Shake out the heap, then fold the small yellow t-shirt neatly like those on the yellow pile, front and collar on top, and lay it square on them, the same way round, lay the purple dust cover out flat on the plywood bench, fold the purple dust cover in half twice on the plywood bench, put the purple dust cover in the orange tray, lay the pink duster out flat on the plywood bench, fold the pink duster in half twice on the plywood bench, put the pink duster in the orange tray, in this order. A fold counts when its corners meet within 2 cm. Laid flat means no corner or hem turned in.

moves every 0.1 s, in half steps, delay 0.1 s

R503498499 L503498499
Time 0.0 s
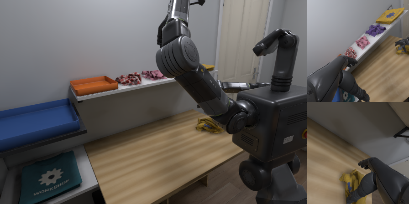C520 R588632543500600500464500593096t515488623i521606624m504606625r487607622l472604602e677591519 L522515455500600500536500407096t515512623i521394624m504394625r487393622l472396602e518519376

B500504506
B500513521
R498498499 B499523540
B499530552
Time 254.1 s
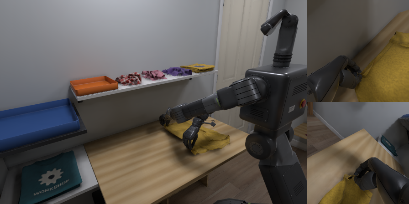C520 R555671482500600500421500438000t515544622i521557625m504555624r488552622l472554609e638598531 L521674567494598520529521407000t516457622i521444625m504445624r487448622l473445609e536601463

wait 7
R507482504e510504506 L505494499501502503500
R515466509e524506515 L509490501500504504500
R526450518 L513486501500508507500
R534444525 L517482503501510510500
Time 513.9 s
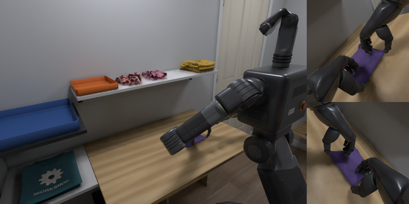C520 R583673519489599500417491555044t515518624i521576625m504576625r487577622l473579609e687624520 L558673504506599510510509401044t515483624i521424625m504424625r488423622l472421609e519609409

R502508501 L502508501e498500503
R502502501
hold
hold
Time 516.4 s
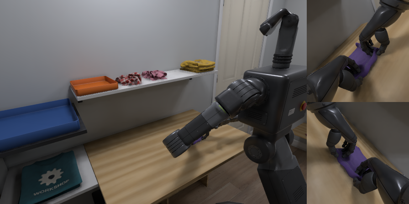C520 R581680520485599502418486555013t517538620i521563624m504568624r488566622l473568610e687627517 L558679506506599514511513401012t517463621i521438623m504433624r488435622l472433610e522612409

R502504501500502500500r500497500l500497500 L500502500500500500500t499498500i500501500m500503500r500503500l500502500
Rt499501500m500497500r500497500l500497500 Lt499500501i500500501l500502500
Rt499498501i500499500r500497500l500497500 Lt499502501i500499501m500502501
Rt499496502i500501501m500499501 Lt499503501i500498501r500502500l500502500
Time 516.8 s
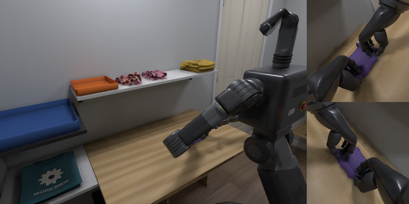C520 R580680520484599503418486555008t517540621i521561624m504566624r488563622l473565610e686627516 L558679507505599515510514402009t517462621i521440623m504435624r488438622l472436610e522613409

Rt499495502 Lt498504502l500502500
Rt499496502i500501501r500499500l500499500 Lt498504502r500502500
Rm500499500r500498500l500499500 Lt498504501
Rt499496501 Li500499501r500502499l500501500
Rm500498500l500498500
Rr500499500 Lt499503501
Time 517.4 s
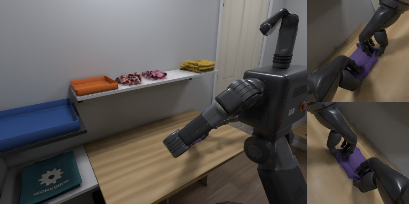C520 R580679520484599503418486556013t516536623i521563625m504565625r488559622l473561610e686627516 L558679507505599515511514402014t516466623i521438625m504436625r488442621l472439610e522613409

Lt499503501
R503506502500500500500t499499501i500499500 Lt499500500i500501499m500502500
R502504504502500501500t499500500i500498499m500498500 L499504502503498499500t499498500i500502499m500503500
R501504503502500501500t500504499i500496499m500497500 L500504504504498500500t500494499i500504499
R497506505502500504500t500510497i499494498m500496499 L500504504506500501500t500489497i500506499m500504499
R496504507503500507500t500512496i499493498m500496499 L499504506506500501500t500488496i500506498m500505498l500501500
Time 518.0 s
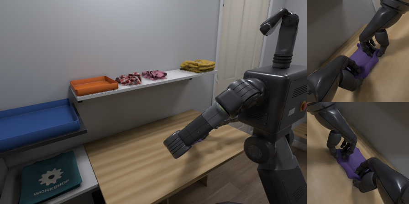C520 R580679520483599503418484555012t516536623i521561624m504564625r488559622l473560610e687627516 L558679507505598517511516402011t516465623i521440624m504437625r488442621l472440609e522613409

R499502506503500507500m500496499r500499500 L499502506507500500500i500505499m500505499r500501500l500502500
R500504504504502505500i500495499l500499500 L500502504507500500500t500492497
R501504503504502505500t500507498r500499500 L500502504506500501500r500501501
Ri500494499m500498500 Lt500492497i499505498m500504499r500502501l500501500
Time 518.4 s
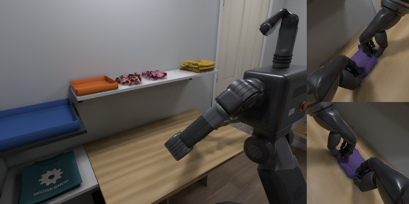C520 R579680521479598506419479555003t517542621i520559624m504560624r488557621l473560610e687628514 L558679508505597522511521403003t517460622i521443624m504440624r488443621l472441610e523615407

Rt500508497r500499500l500499500 L499504502502498501500t499491497
R501504503500500500500i500493498m500497499l500498500 Ll500501500
Rt500508497r500498500
Rr500499500 L499504502500500500500t500491497
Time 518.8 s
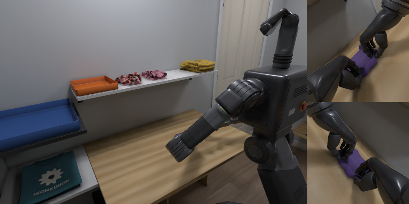C520 R579680521478597507420477555002t517542622i521559625m504559624r488556621l473559610e688629514 L558679509504597524511523403002t517459622i520443624m504441625r488444622l472442609e524615406

Li500506498
Rt500509497i499493498 Lm501504499l500501500
Lr500501499
hold
Ri500492498m500497500r500499500l500499500
R501498503 L499498502r500501500
R501490503i500491497 L499490502
R501480503t500510496m501497499r500498500l500499500 L500478504
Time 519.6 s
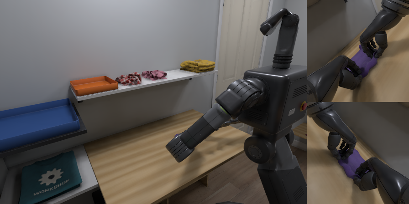C520 R579679521478597507420477555002t517542622i521559625m504558624r488555622l473557610e688629514 L558679509504597524511524403002t517459622i520443624m504441625r488445621l472443609e524615406

R500470504 L500468504m500503499
R499464506501500498500m500497499 L499464506499500502500t500492497i500506498m500502499l500501500
R496462507 L499464506498500503500
R495464509503500499500 L496464510498500503500i500507498r500501500
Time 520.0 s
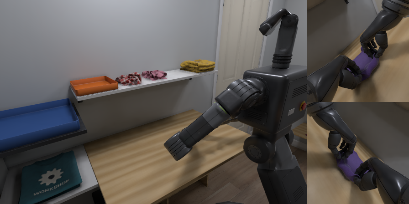C520 R579674522478597508419478555001t516542622i521558625m504558624r488554622l473556610e688628515 L558674509504597524511523403000t517457621i520443624m504444624r488446621l472444609e522613407

R495466509503500499500 L496466510t500492497m500501500
R495472509 L496472510499500502500
R496478507 L498480508m500502500
R500488504501500498500 L499488506499500502500t500491497l500501500
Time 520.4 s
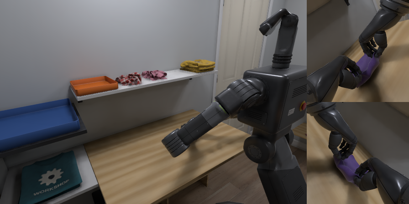C520 R577668524479597509419478555001t516542622i521558625m504557624r488554622l473556610e686626518 L557667511502597523511522403000t516457622i521443624m504445624r488447621l472444609e520611409

L499494502
Li500508498r500501500
Lm500502499
Lt501491496
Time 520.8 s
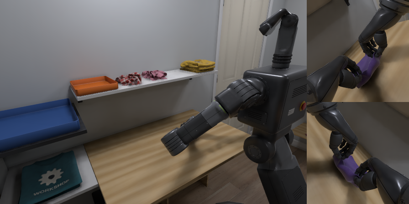C520 R577667525480598509419478555001t516542622i521558625m504557624r488554622l473556610e686626519 L556666512502598522511522403000t516457622i521443625m504445624r488447621l472445609e520610409

Lt501490496i499508497m500503499r500501500l500501500
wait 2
R501510498 L503508499498500499500r500501500
R502520497497500501500 L504520498
R505530491496500500500e503502495 L506530494497502498500
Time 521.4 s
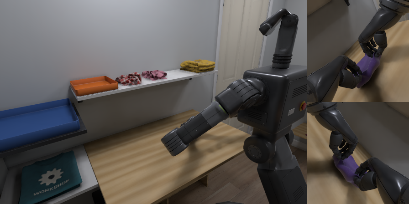C520 R577667525480597509419478555001t516542622i521558625m504557624r488554622l473556610e686626518 L556667512502598522511522403000t516457622i521444625m504446624r488448621l472446609e520610410

R509532489494500499500 L509534489498502496500
R510532487494500499500 L508532486496502495500
R511526486494498499500 L510526483495502497500
R513516487495498497500 L508518484494500499500
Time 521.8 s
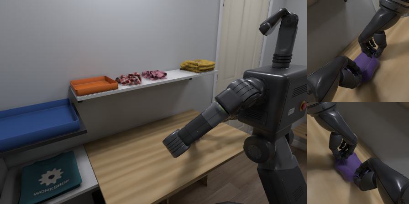C520 R578674522481598506419481556001t516542622i521558625m504557624r488554622l473556610e686627517 L558674510505598520510519402000t516457622i521444625m504446624r488449621l472446609e521612409

R512508491496500495500 L505510484494500499500m500502499
R510502495t500502499i500498499m500503500r500506501l499505500 L503504488496500500500t500498499i500501499m500496500r499494501l499494501
R508498495499500497500t499487502i500510501m500512501r500516501l499511501 L501498491497500501500t499514502i500489501m500486501r499482501l499488501
R507494497499500497500t499477502i500518501m500518501r500519500l499520500 L501496494497500501500t499525502i500481500m500480501r500478501l499480500
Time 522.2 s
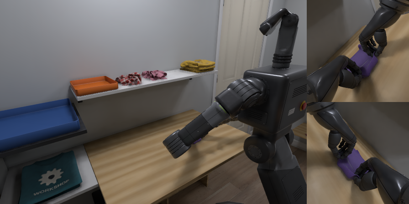C520 R580676520483598503418484556001t516542622i521558625m504558624r488555622l472557610e687627516 L558676507506599516510515402000t516457622i521443625m504445624r487448622l472445610e521612408

R505494496t499477502i500518501m500515501r500513499l500515500 L503494495t499525502i500482500m500482501r501485499l501481499
R505494496498500499500r500510499l501509499 L503496495497500501500t500515501i500489500m500487500r501490499e492492505
R507494497497500498500i500503499l501506499 L503496495m500494500r500495499l502494499
R505492499 L500492496498500499500m500499500r500496500
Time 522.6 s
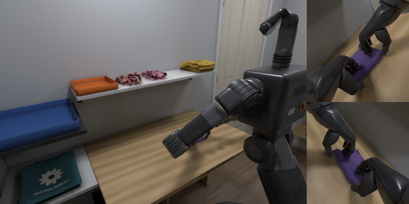C520 R582676519484599502418486556042t515519624i521576626m504575626r487573622l472575610e688627516 L559676505505599514510514401042t515481624i521425625m504424625r488427622l472423610e521611408

R504490500l500503500 L502490497l500499500
R503490499 L501490498
R503488499 L501490498m500501500
R504490498 L501490498
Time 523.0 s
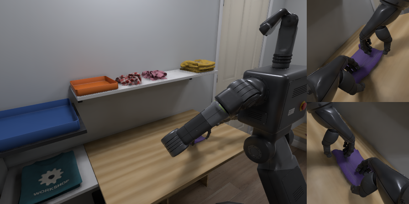C520 R582674519485599501418487556044t515517624i521576625m504576626r487577622l472579609e688626517 L559674504506599513510513401044t515483625i521424625m504423625r488423622l472421609e520610408

R504490498 L502488497
R504490498 L502490497
R503490499 L501490498
R503492499
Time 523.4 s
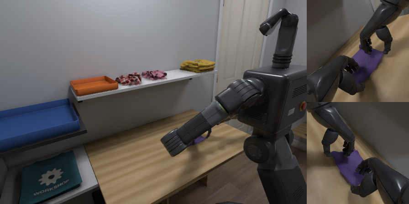C520 R583672519485599501418487556044t515517624i521576625m504576626r487577622l472579609e689626517 L559673504506599514510513401044t515483625i521424625m504424625r488423622l472421609e519609407

hold
R502498501
hold
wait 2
L501494503499498502500t500503500i500498500m500497500r500497500l500497500
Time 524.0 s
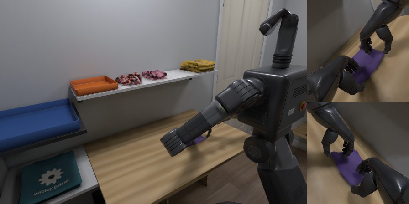C520 R583671519485599501418487556044t515517624i521576625m504576626r487577622l472579609e689626518 L559672504506599513510513401044t515483625i521424625m504424625r488423622l472421609e519609407

L498492508497496501500t500508500i500492500m500492500r500492500l500492500
L494488513496494500500t500513500i500487500m500487500r500487500l500488499
L491488515496492500500t500517500i500483500m500484500r500484500l501488498
L491488518496492500500t500514500i500486500m500486500r500486500l501491497
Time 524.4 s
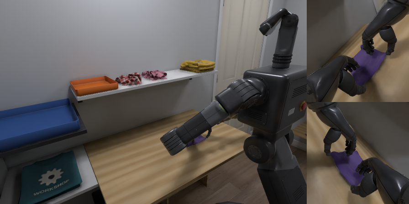C520 R583671519485599501418487556044t515517624i521576625m504576626r487577622l472579609e689626518 L558671505505599511513511401064t515492625i521414626m504414625r488413622l472411609e519609409

L490492520496490500500l500493497
L489496522496490500500
L488498523496490500500
L487498525496492500500
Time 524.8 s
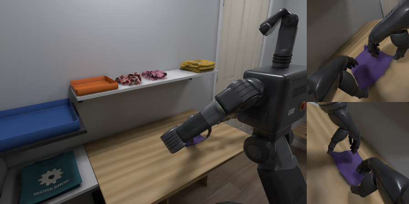C520 R583672519485599501418487556044t515517624i521576625m504576626r487577622l472579609e689626518 L555670509505599509520507402086t515504625i521402626m504403625r488402622l473405607e519610413

L488498523496492500500
L489498522496490500500
L492498516496490500500
L496502510496494500500
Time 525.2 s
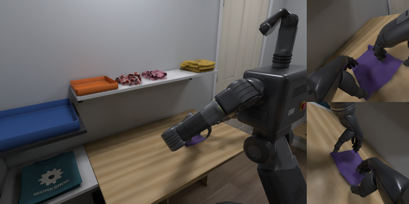C520 R583672519485599501418487556044t515517624i521576625m504576626r487577622l472579609e689626518 L553670514506600506526504404086t515504625i521402626m504402625r488402622l473404607e520610417

L498508503497496501500
L501512503
L502514501500498500500
hold
